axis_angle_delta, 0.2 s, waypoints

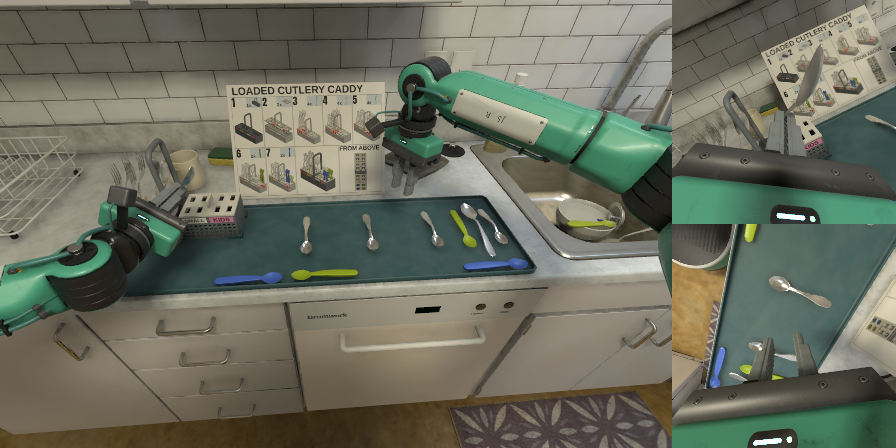R 681 -177 1070, -2 4 -100, 84 54 1, 25. L 620 258 1115, 98 -20 -7, -20 -82 -53, 2. Base. Head -3 41. Camera 140 -4 1447, 75 -4 -66, -6 -100 0

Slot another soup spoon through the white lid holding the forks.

right position: -0.4 -6.4 -2.4; rotation: -0.03 -0.03 1.00 17.7
left position: 1.2 4.7 0.3; rotation: -0.87 0.37 0.32 14.7; gripper: 0.0
base: 0.0 0.0 0.0
